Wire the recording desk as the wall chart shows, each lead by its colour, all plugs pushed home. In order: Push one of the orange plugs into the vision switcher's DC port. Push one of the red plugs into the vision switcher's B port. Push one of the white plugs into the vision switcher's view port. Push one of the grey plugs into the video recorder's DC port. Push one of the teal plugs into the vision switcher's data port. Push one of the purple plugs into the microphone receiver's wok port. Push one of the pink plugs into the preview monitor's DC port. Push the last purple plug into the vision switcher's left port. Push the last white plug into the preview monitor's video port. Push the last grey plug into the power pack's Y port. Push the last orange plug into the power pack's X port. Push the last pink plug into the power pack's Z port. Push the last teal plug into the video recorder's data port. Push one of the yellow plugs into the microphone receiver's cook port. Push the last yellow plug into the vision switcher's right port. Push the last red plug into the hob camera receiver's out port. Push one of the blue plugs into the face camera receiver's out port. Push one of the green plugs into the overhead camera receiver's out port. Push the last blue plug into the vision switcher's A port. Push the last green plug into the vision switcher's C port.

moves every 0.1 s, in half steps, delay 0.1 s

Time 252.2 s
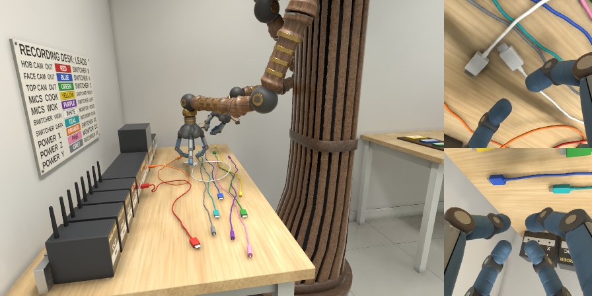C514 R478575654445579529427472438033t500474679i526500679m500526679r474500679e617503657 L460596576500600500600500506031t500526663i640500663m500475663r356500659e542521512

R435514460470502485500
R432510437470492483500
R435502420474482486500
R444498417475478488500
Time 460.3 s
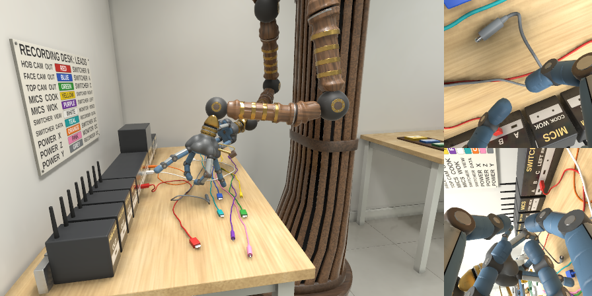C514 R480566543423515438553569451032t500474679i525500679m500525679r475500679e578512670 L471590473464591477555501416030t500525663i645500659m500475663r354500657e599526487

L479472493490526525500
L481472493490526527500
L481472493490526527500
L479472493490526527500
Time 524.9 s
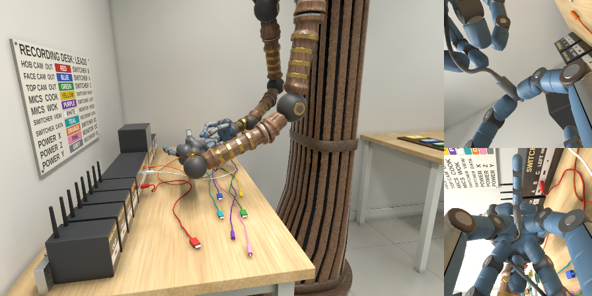C514 R480566543423515438553569451031t500475679i525500679m500525679r475501679e584512667 L464569535485493599513599509007t500512662i616500677m501485663r384500677e564527493

Rr501500499
hold
hold
Rr499501500
hold
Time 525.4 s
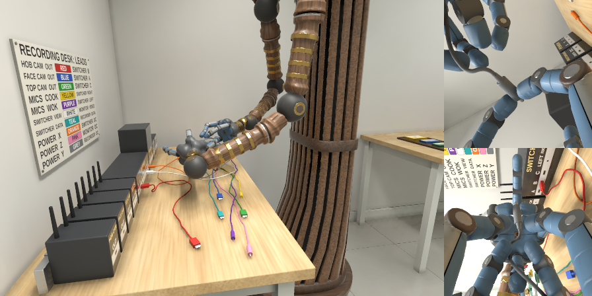C514 R480566543423515438553569451031t500475679i525500679m500525679r476500678e584512667 L464569535485493599513599509007t500512662i616500677m501485663r384500677e564527493

hold
hold
hold
Rr500501501
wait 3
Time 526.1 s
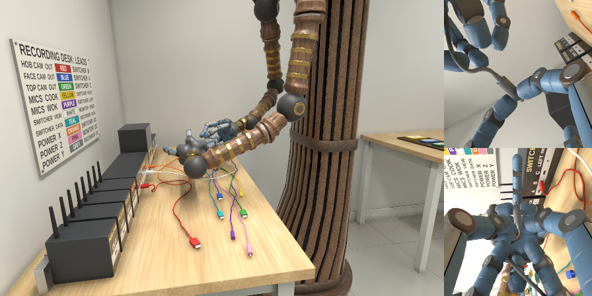C514 R480566543423515438553569451031t500475679i525500679m500525679r475500679e584512667 L464569535485493599513599509007t500512662i616500677m501485663r384500677e564527493

hold
Rr499501500
hold
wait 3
Rr500501499
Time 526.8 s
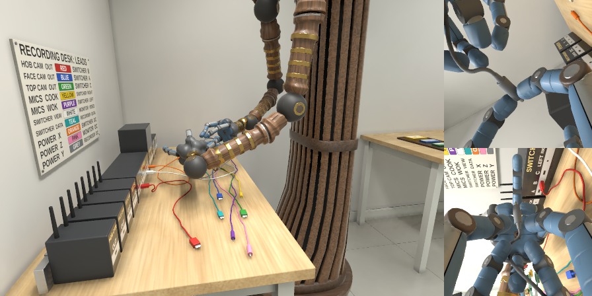C514 R480566543423515438553569451031t500475679i525500679m500525679r475500679e584512667 L464569535485493599513599509007t500512662i616500677m501485663r384500677e564527493

hold
hold
Rr500501500
hold
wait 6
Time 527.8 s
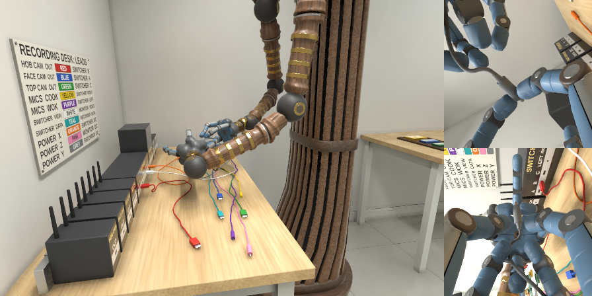C514 R480566543423515438553569451031t500475679i525500679m500525679r474500679e584512667 L464569535485493599513599509007t500512662i616500677m501485663r384500677e564527493

hold
Rr501501501
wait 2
R500500498 L502500500500500498500
R493500491 L502500500502500486500
R484502484 L504502501503500478500
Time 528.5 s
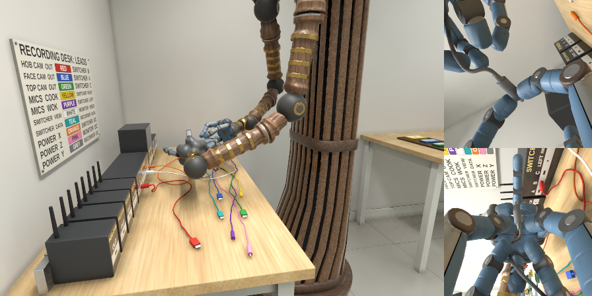C514 R480566542423515438553569451031t500475679i525500679m500525679r475500680e584512667 L464569535485493599515599509007t500512662i616500677m501485663r384500677e564527493

R479504481r500501499 L504502499502500484500
R477504478500502500500
R479504481r499500499
R480502483
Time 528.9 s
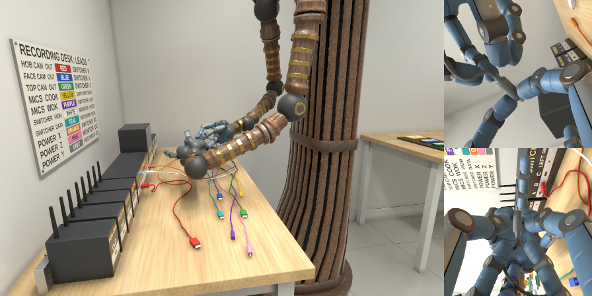C514 R475567537422515439553569450031t500475679i525500679m500525679r476501678e582516661 L464569535484494599524597510007t500512662i616500677m500485663r384500677e565527493

R482502485
R482502485 L502498502
Rr499500501
R498500498
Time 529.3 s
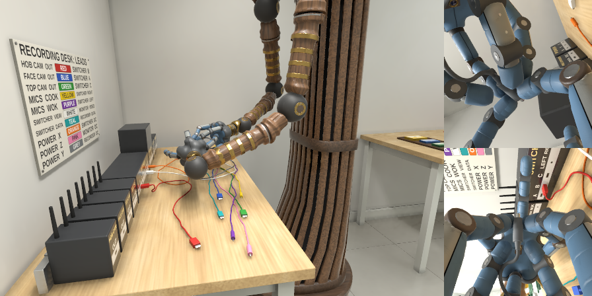C514 R471568535422515439553569450031t500475679i525500679m500525679r474500678e580518657 L464569535484494599524597510007t500512662i616500677m500485662r384500677e565527493

hold
Rt500503500i497500500m500497500r503500500
Rt500505500i495500500m500494500r506500500
Rt500505500
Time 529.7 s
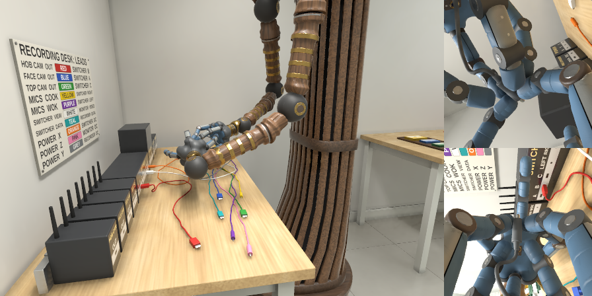C514 R471568535422516439553569450026t500477679i524500679m500523679r476500679e581518657 L464569535484494598524597510007t500512662i616500677m500485662r384500677e565527493

Rt500505500i494500500m500494500r506500500
Rt500505500i493500499m500494500r506500500
Rt500505500i492501499m500494500r506500500
Rt500506499i491501498m500493499r507500499
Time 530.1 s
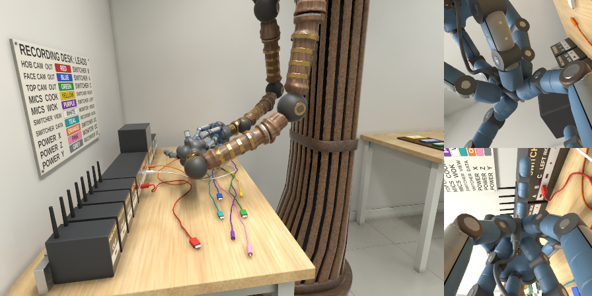C514 R471568535422516439553569450014t500483680i521499681m500516680r482501680e581518657 L464569535484494598524597510006t500511662i616500677m500485663r384500677e565527493

R502498498t500500499i491501498m500493499r501499499
Ri490500498m500498499
Ri490500498
Ri489501497
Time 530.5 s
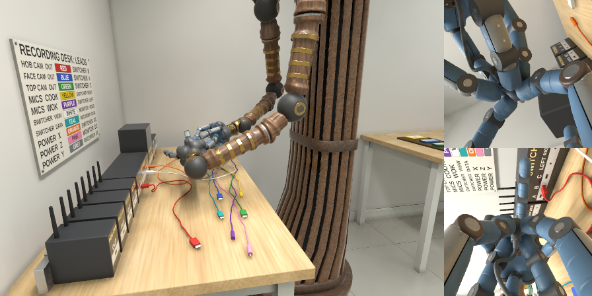C514 R471568535422516439553569450012t500482679i518499682m500514680r482499680e581518657 L464569534484494598524597510006t500511661i616500677m500485663r384500677e565527493

Ri488501497
Ri487501499
Ri486501498r502501499 Lt500497498m500512492
Rt500501499i486501495m500497498r505501497 L503500505
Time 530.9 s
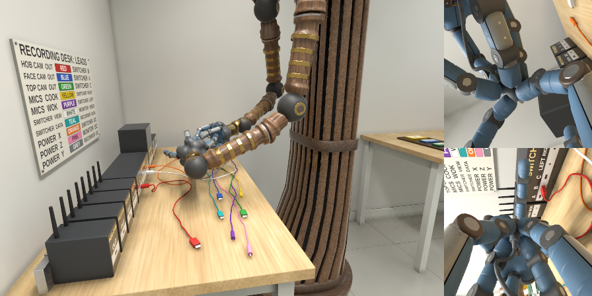C514 R471568536422516440553569450012t500482679i514499685m500514679r480499680e581518657 L464569534484494598524597510006t500510661i616500677m500484663r384500677e565527493

Rt500505497i484501489m500491495r511501494
Rt500509495i479501485m500486492r517501491
Rt500509495i477501484m500485491r518501490
R501496494500498502500
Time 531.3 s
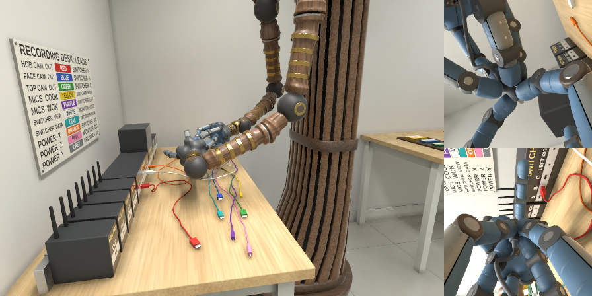C514 R471568536422516440553569450007t500485677i512499682m501511678r482499679e581518657 L464569534484494598524597510007t500511661i616500677m501484663r384500677e565527493

Rt500508496m499486492
Lt500497499m498512491
hold
hold
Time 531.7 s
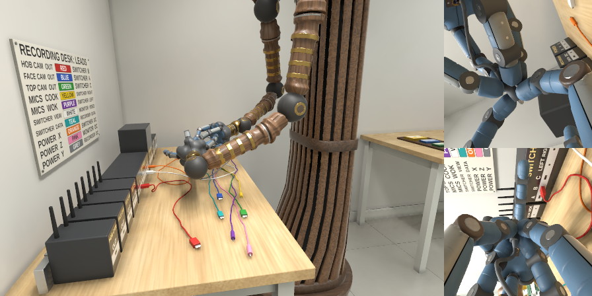C514 R471568536422516440552569451007t500485677i512499682m501511678r482500679e581518657 L464569534484494598524597510007t500511661i616500677m501485663r384500677e565527493

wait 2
Lm498513491
hold
Lt500497499
hold
Lt500498499m499510493
Lt500499500m500504498
Lt500501500m500499500
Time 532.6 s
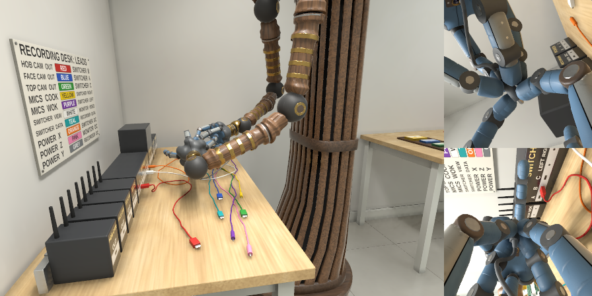C514 R471569536422516440552570451007t500485677i512499682m501511678r483500679e581518657 L464569534484494598524597510007t500511661i616500677m501485663r384500677e565527493

Lt500502500
Lt500503500m500499499
Lt500504501m500499499
Lt500510502i506500497m499495499r495500497
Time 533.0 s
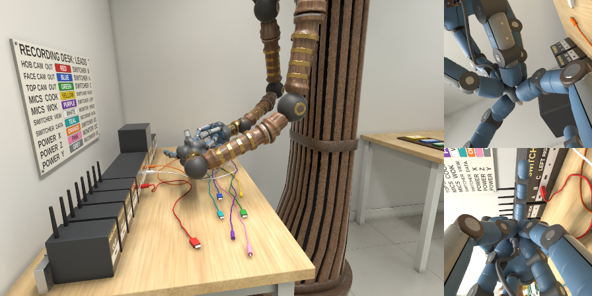C514 R471568536422516440552569451007t500485677i512499682m501511678r483500679e581518657 L464569534484494598524597510010t500511659i616500677m501482663r384500677e565527493

Lt500514504i518500491m499493500r483500491
Lt500516506i520500488m499494500r478500486
Lt500515508i519500488m499499501r480500486
L501500504502500500500i514500490r487500490
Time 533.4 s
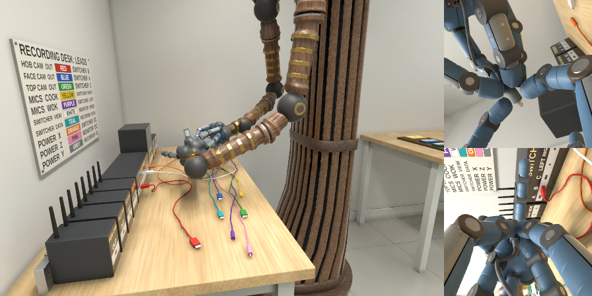C514 R471568535422516439552569451007t500485678i510499681m501511678r483500679e581518657 L464569535484494599524597510029t500524662i633500668m500475662r366500667e565527493

Rt500505497i484501491m499491495r512500494 Lt500498500i509500493r491500493
R502498500 L503498496t500497498i505500496m500501499r495500496
L504498484t500496499m500499500
R502500502500502500500 L507500467m500499500
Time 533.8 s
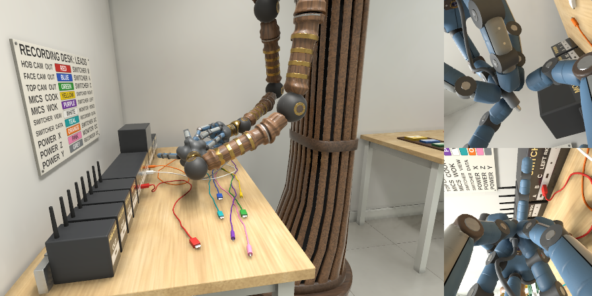C514 R471568535422515439552569451007t500484678i511499681m501511678r483499679e581518657 L464569535484493598524596511029t500526663i643500660m500477663r355500658e564527493

R493504509506508503500 L506498446498498498500
R481508517512514504500 L502490430497496495500
R471512530519518505500 L497478415495492491500
R465516543526520504500 L491468408492488487500
